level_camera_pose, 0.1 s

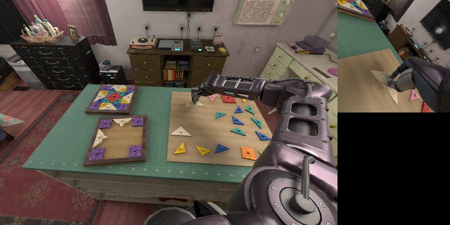R 139 491 530, 1 100 0, -31 0 95, 0, tips 13 32 104, 14 49 106, 6 37 59, -8 34 53, -18 34 47. Base. Head -28 48. Camera 1423, 0 74 67, 100 0 0
R535623383501600500469500595000t500500500i500500500m500500500r500500500l500500500 B500500500 E500500

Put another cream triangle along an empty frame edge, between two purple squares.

R527622378500600500453500588000t501504499i500497499m500500501
